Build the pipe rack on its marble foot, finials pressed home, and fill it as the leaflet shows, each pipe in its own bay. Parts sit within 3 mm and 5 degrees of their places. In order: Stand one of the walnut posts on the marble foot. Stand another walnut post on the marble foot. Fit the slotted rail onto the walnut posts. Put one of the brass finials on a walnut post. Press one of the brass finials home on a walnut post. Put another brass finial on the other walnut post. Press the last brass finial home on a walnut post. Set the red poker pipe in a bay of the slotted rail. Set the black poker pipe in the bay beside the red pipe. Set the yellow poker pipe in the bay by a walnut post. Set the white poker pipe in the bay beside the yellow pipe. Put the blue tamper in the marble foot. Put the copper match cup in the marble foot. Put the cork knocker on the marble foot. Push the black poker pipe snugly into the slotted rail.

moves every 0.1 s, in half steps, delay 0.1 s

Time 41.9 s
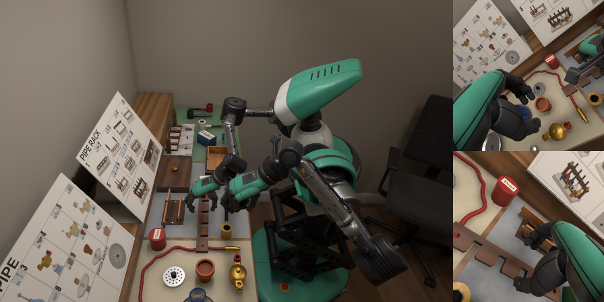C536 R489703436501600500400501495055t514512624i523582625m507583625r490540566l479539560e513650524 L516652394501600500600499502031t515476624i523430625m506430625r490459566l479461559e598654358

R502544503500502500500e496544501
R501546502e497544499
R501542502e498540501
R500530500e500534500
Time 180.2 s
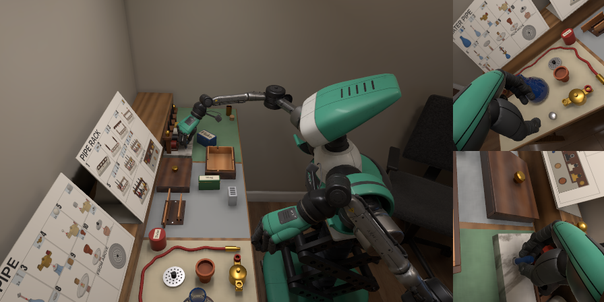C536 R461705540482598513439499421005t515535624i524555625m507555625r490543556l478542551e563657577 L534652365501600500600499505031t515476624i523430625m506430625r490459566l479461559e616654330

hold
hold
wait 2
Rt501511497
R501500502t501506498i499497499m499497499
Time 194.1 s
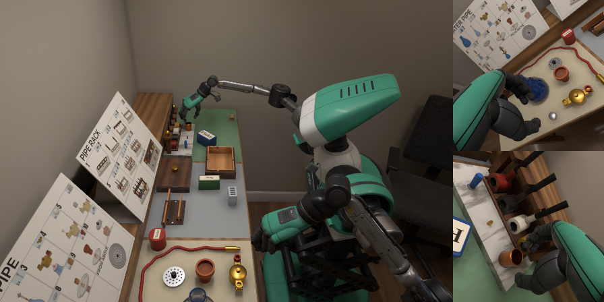C536 R463693586488598518414499448044t515518624i523576625m507576625r490541566l478539559e571656581 L534652365501600500600499505031t515476624i523430625m506430625r490459566l479461559e616655330

R581484555492506495500
R591496563491506494500
R591498563491506494500
R591500563491506494500
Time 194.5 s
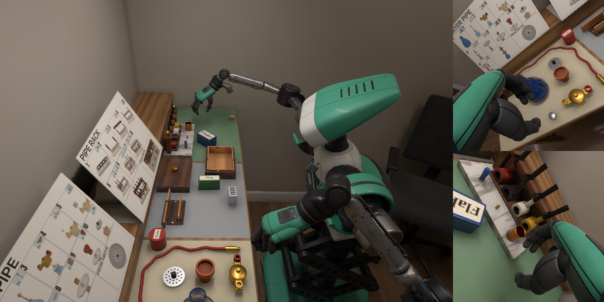C536 R480691597491599513412499452043t515518624i523576625m507576625r490541566l479539560e584657585 L534652365501600500600499505031t515476624i523430625m506430625r490459566l479461559e616655330

R591500563491506494500
R592500564491506494500
R591500563492508495500
R591504563492508495500
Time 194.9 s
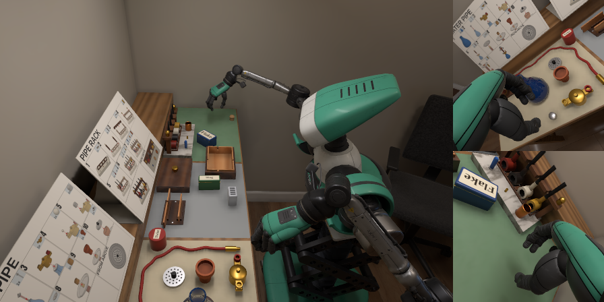C536 R498691610495600508410499456043t515518624i523576625m507576625r490541566l479539560e596659586 L534652365501600500600499505031t515476624i523430625m506430625r490459566l479461559e616655330

R589508559491506494500e542512502
R574524552491506494500e532514498
R558540541492506495500
R536544526495504496500
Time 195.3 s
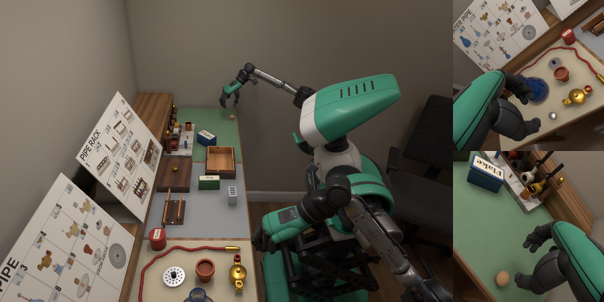C536 R513695620498600502408499461043t515518624i523576625m507576625r490541566l479539560e603661586 L534652365501600500600499505031t515476624i523430625m506430625r490459566l479461559e616655330

R521536515496502498500
R508520505
R504508502
hold
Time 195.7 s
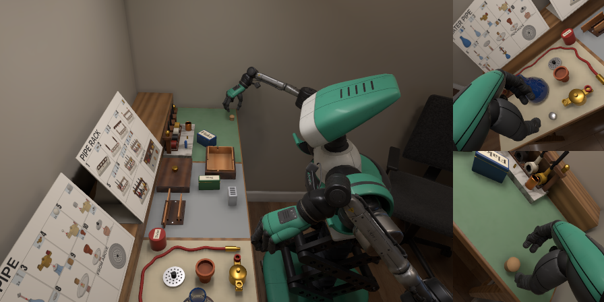C536 R516700622499600500408500461043t515518624i523576625m507576625r490541566l479539560e605661586 L534652365501600500600499505031t515476624i523430625m506430625r490459566l479461559e616655330

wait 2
R498508501
R497518499
R496534501
R497544502500502500500
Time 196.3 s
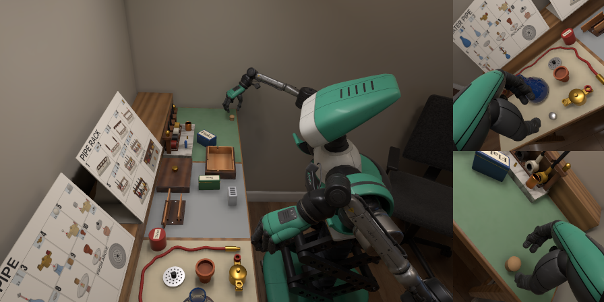C536 R516703622500600500408500461043t515518624i523576625m507576625r490541566l479539560e605661586 L534652365501600500600499505031t515476624i523430625m506430625r490459566l479461559e616655330

R498548501
R501542502
R500532500
R500524500
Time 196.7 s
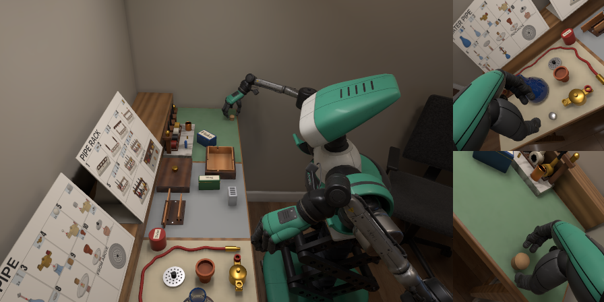C536 R516712622500600500407500462043t515518624i523576625m507576625r490541566l479539560e605661586 L534652365501600500600499505031t515476624i523430625m506430625r490459566l479461559e616655330

R500516500
R500510500
hold
R500502500
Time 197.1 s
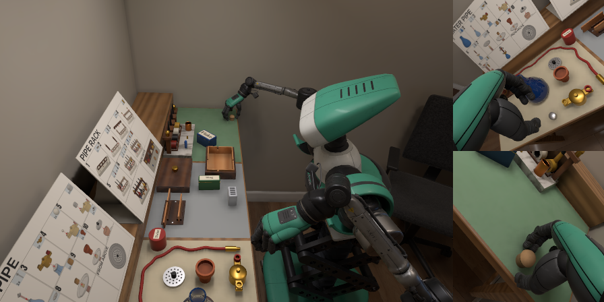C536 R516714622500600500407500462044t515517624i523576625m507576625r490541566l479539560e604661586 L534652365501600500600499505031t515476624i523430625m506430625r490459566l479461559e616655330

Rt500503500i500497500m500497500
Rt500508500i500491500m500492500
Rt500512500i500488500m500488500
Rt500512500i500488500m500488500
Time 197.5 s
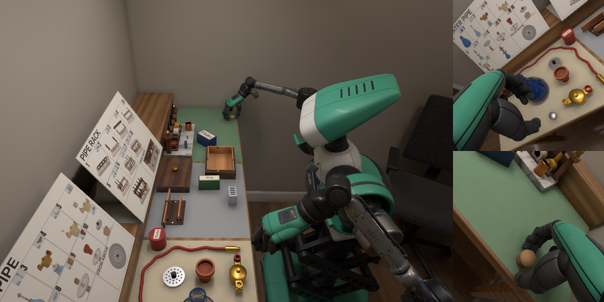C536 R516714622500600500407500462032t515522624i523568626m507568625r490541566l479539560e604661586 L534652365501600500600499505031t515476624i523430625m506430625r490459566l479461559e616655330

Rt500512500i500492500m500489500
Rt500511500i500494500m500495500
Rt501503499i500498499m500500499
Rt501509497i499496498m499498498r500500498l500500498
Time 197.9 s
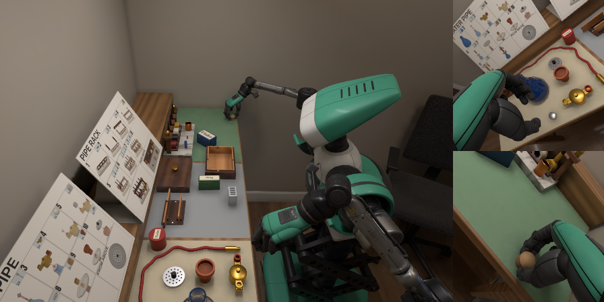C536 R516714622500600500407500462020t514527626i524562626m507561626r490541566l479539560e604661586 L534652365501600500600499505031t515476624i523430625m506430625r490459566l479461559e616655330

Rt502514495i499494497m499494497r500500497
Rt502516496l501500497
Rt502516496i499492498m500493498r500500497l501500497
Rr500500497
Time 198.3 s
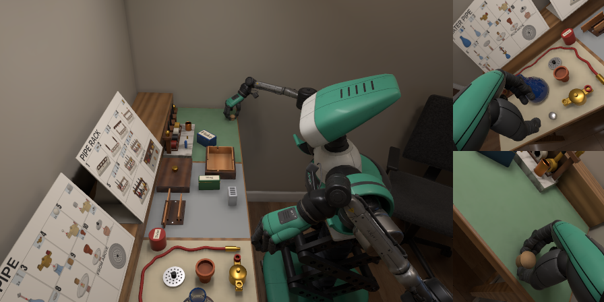C536 R516714622500600500407500462018t515528624i524562625m506561625r490540563l479539557e604661586 L534652365501600500600499505031t515476624i523430625m506430625r490459566l479461559e616655330

Rt501515496r500500497l500500498
Rr500500497l500500498
hold
Rr500501497l500501498
R500498500
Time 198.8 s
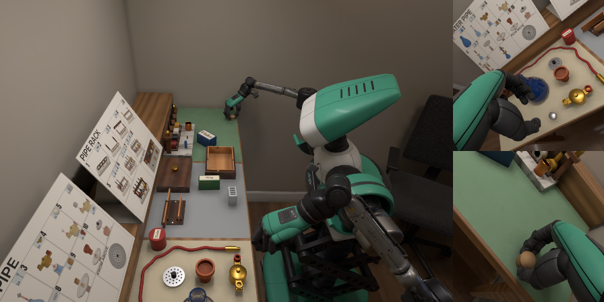C536 R516714622500600500407500462018t515528624i524561625m506560625r490540559l479540554e604661586 L534652365501600500600499505031t515476624i523430625m506430625r490459566l479461559e616655330

R500488500
R494472494r499501498l500501498
R485450484500498500500
R471436466500496500500e489498502
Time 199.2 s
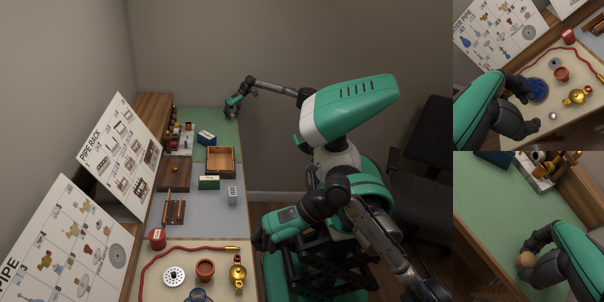C536 R515710621500600500408500462018t515528624i524561625m506560625r490542557l478541551e604661586 L534652365501600500600499505031t515476624i523430625m506430625r490459566l479461559e616655330

R456428450500494500500r500502499l500501499e481500503
R440432437500494500500
R431446428500494500500
R427466421500494500500
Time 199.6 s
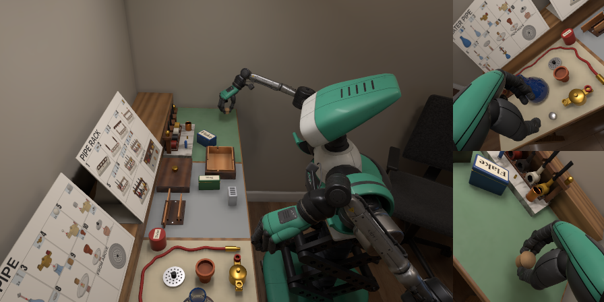C536 R504697609500600500409500458018t515528624i524561625m506560625r490543556l478542550e599660586 L534652365501600500600499505031t515476624i523430625m506430625r490459566l479461559e616654330

R422484417500492500500
R418496415500492500500
R417500413498494501500
R417498413498494501500
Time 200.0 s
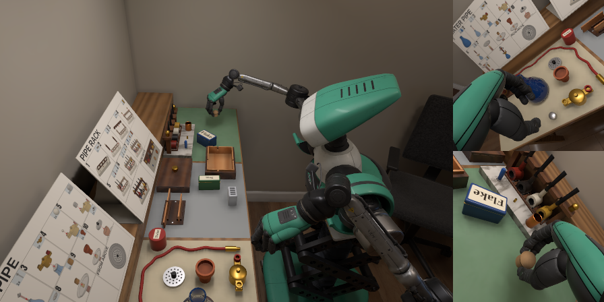C536 R488695592500600500411500454018t515528624i524561625m506560625r490543556l478542550e589658585 L534652365501600500600499505031t515476624i523430625m506430625r490459566l479461559e616654330

R419498412500494500500
R420498414500494500500
R420502414501494502500
R423512419499494503500e433488477
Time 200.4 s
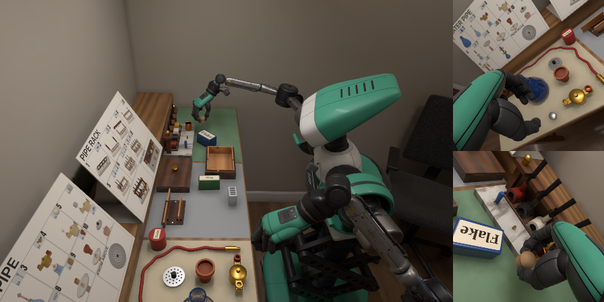C536 R472695575500600500413500450018t515528624i524561625m506560625r490543556l478542550e575657582 L534652365501600500600499505031t515476624i523430625m506430625r490459566l479461559e616654330

R429528424500494500500
R443534442500494500500
R461534459
R480522480
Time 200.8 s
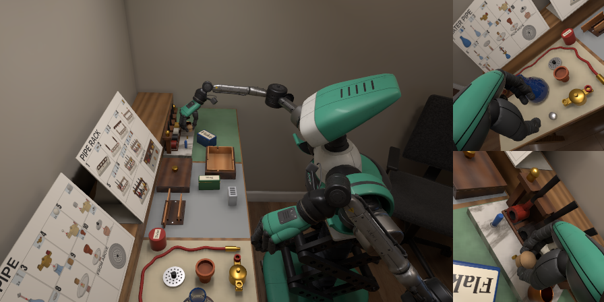C536 R461701562500600500415500447018t515528624i524561625m506560625r490543556l478542550e563656577 L534652365501600500600499505031t515476624i523430625m506430625r490459566l479461559e616654330

hold
R500502500
R500498500
hold
hold
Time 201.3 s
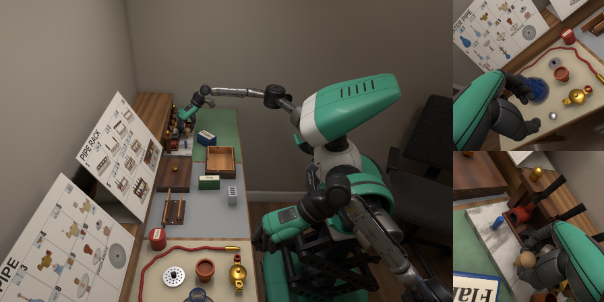C536 R460702561500600500415500447018t515528624i524561625m506560625r490543556l478542550e562656577 L534652365501600500600499505031t515476624i523430625m506430625r490459566l479461559e616654330

R500500500501500502500
R502502499
R502504499501500502500
R501508497502500503500
R499510498
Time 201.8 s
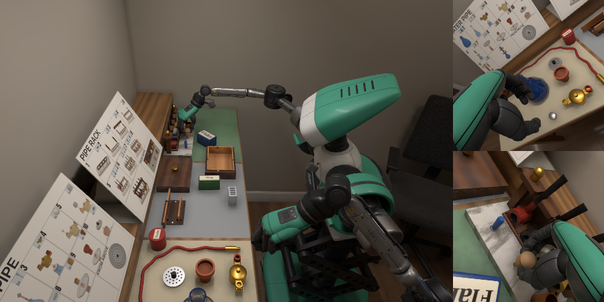C536 R460703561499600501415499447018t515528624i524561625m506560625r490543556l478542550e563656577 L534652365501600500600499505031t515476624i523430625m506430625r490459566l479461559e616654330

R499510498
R500510500
R500510500
R500512500
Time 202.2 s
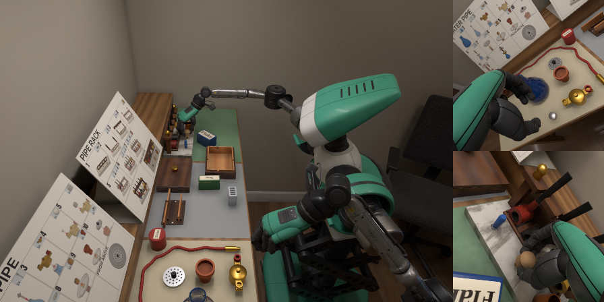C536 R459705561498600501415499447018t515528624i524561625m506560625r490543556l478542550e563657577 L534652365501600500600499505031t515476624i523430625m506430625r490459566l479461559e616654330

R500510500
R500510500
R500510500
R500510500
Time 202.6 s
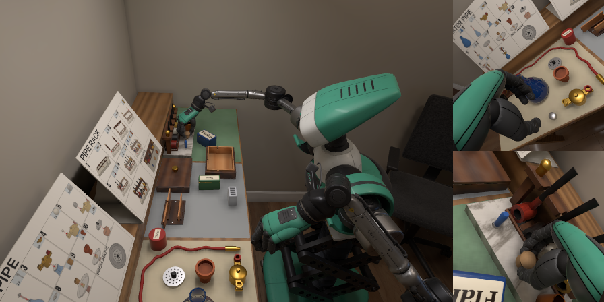C536 R459707561498600501415499447018t515528624i524561625m506560625r490543556l478542550e563657577 L534652365501600500600499505031t515476624i523430625m506430625r490459566l479461559e616654330

R500510500
R500508500
hold
R500502500
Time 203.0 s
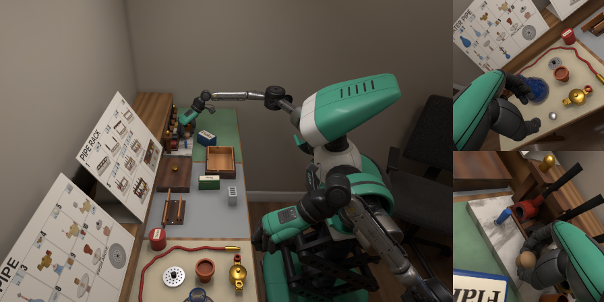C536 R459709561498600501415499447018t515528624i524561625m506560625r490543556l478542550e563658577 L534652365501600500600499505031t515476624i523430625m506430625r490459566l479461559e616654330

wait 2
Rt501508499i499496499m500497499
Rt501500500i500499500m500499500
Rt500499500i500501500m500501500
Rt500498500i500502500m500502500
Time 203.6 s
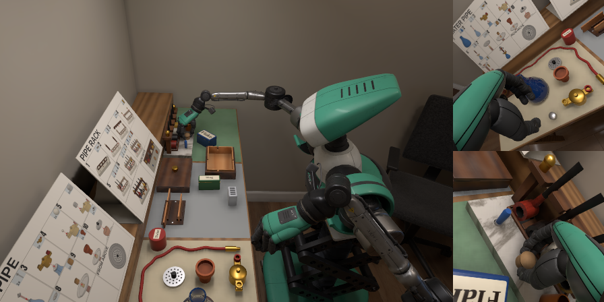C536 R459709561498600501415499447020t515527625i524562626m506561626r490543556l478542550e563658577 L534652365501600500600499505031t515476624i523430625m506430625r490459566l479461559e616654330

Rt500498500i500502500m500503500
Rt500497500i500503500m500503500
Rt500492500i500509500m500510500r500498504l500498503
Rt500491500r500499503l500499503
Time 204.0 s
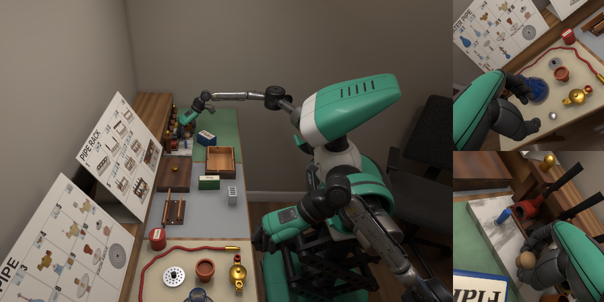C536 R459709561498600501415499447024t514525624i524565626m506564626r490543556l478542550e563658577 L534652365501600500600499505031t515476624i523430625m506430625r490459566l479461559e616654330

Rt501491500m500509500r500498507l501498506
Rm500508500r500499504l501499503
Rm500507500r500500504
Rt500501500m500508501r500500502l500500502
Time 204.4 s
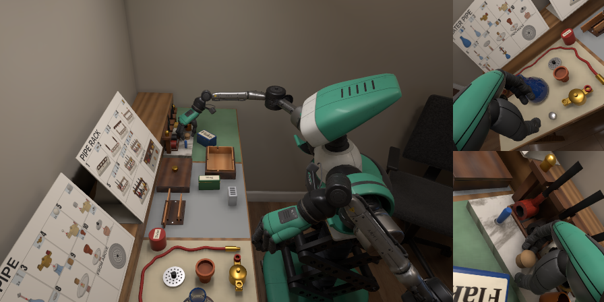C536 R460709561497600501415498447039t515516624i524572626m506569624r490541562l479540556e564658577 L535652365501600500600499505031t515476624i523430625m506430625r490459566l479461559e616654330

Rt500504500r500500502l500500503
R498502497t500505500m500508501r500500502l500500502
R499498498t500504500r500500502l500500502
R500490500m500508501r500499501
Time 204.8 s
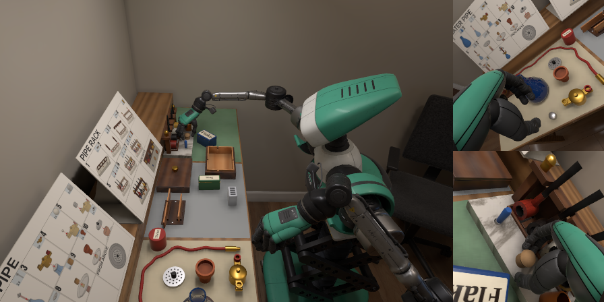C536 R460709561497600501415498447037t515520624i524572626m506571625r490541565l478539558e564658578 L535652365501600500600499505031t515476624i523430625m506430625r490459566l479461559e616654330

R500476500r500499501l501500501
R501458497
R508446502
R522438507m500498501
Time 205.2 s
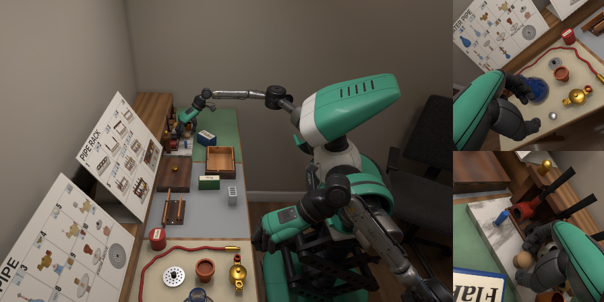C536 R460704561497600501415499447039t515521624i524572626m506578626r490540566l479539560e564656578 L534652365501600500600499505031t515476624i523430625m506430625r490459566l479461559e616654330

R538434518m500495500
R549428523m500495500
R556428528
R558428527
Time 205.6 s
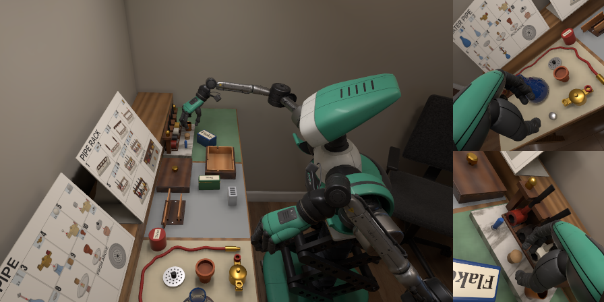C536 R468691565497600502415499447037t515521624i524572626m506573626r490540566l479539560e572655581 L534652365501600500600499505031t515476624i523430625m506430625r490459566l479461559e616654330

R558430527m500499500
R555432526
R549444523
R534460516499498498500
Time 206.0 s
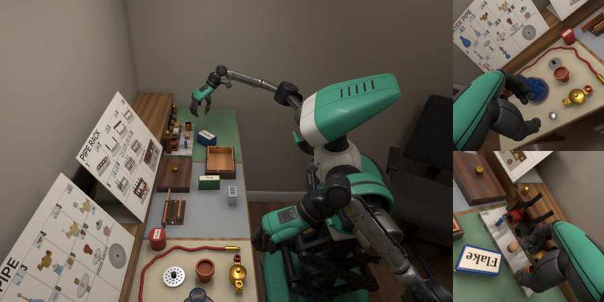C536 R479677570497600502415498447036t515521624i524572626m506572626r490540566l479539560e579654583 L534652365501600500600499505031t515476624i523430625m506430625r490459566l479461559e616654330

R518476510
R508490505
hold
hold
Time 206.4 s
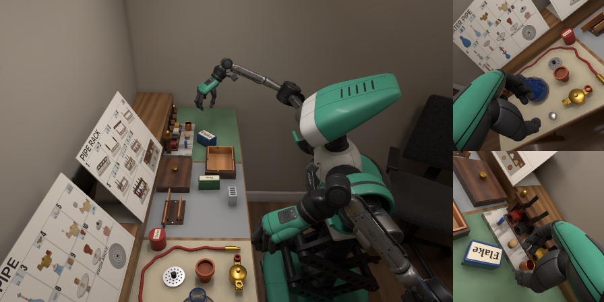C536 R482673572498600501416499446036t515521624i524572626m506572626r490540566l479539560e580654584 L534652365501600500600499505031t515476624i523430625m506430625r490459566l479461559e616654330

hold
Rt500499500i500501500m500499499
Rt499492501i498509501m499491495
Rt499480501i496521501m499476477
Rt500473500i496528499m499475462
Rt500475498i493523497m498484462
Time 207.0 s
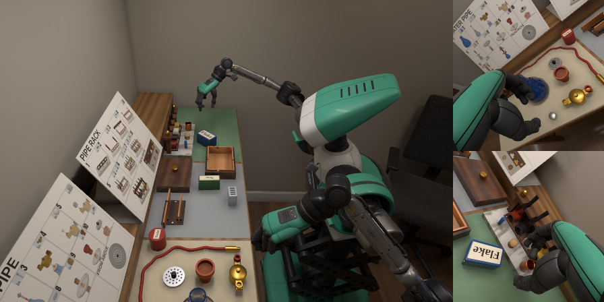C536 R482673572498600501416499446053t515503626i522592627m505549603r490540566l479539560e580654584 L534652365501600500600499505031t515476624i523430625m506430625r490459566l479461559e616654330

Rm500493475
Rt500493498m501498490
Rm501499494
Rm501500495
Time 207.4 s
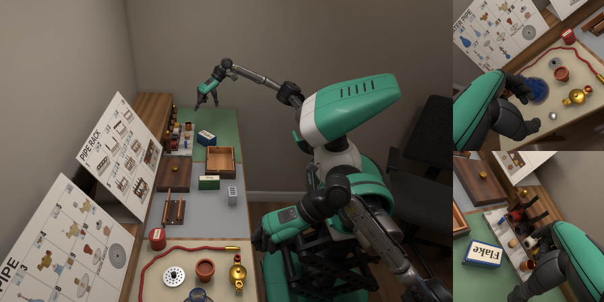C536 R482673572498600501416499446071t515488623i515605624m506543578r490540566l479539560e580654584 L534652365501600500600499505031t515476624i523430625m506430625r490459566l479461559e616654330

R499500498501498502500t500510501i499495501
R496502498505496504500t500515501i499489501
R493506493510490508500t500515501i500488501
R489510490515482512500t500512500i500487500
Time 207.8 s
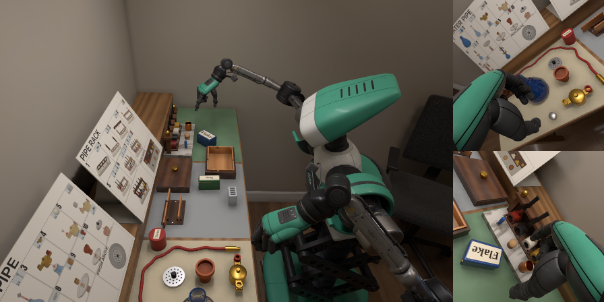C536 R481673572495600504417498444052t515502624i515594625m506543574r490540566l479539560e580654584 L534652365501600500600499505031t515476624i523430625m506430625r490459566l479461559e616654330

R486514485517478515500t500513500i500488500
R485514484521476517500t500514500i500488500
R485516484522474519500t500513500i500488500
R484516487522474519500t500510500i500488500
